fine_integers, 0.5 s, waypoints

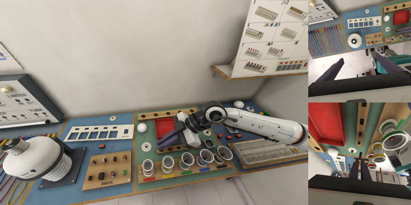R 358 -56 98, -2 66 -75, -100 -4 0, 9. L 268 350 450, 0 0 -100, 0 -100 0, 128. Base. Head -6 43. Camera 153 -8 549, 73 -7 -68, -10 -99 0
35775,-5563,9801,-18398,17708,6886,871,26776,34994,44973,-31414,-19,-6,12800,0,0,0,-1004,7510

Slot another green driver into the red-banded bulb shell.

29114,32,15076,-18416,17692,6952,0,26755,35037,44979,-31416,-20,-10,12800,-10,5,3,-999,7509
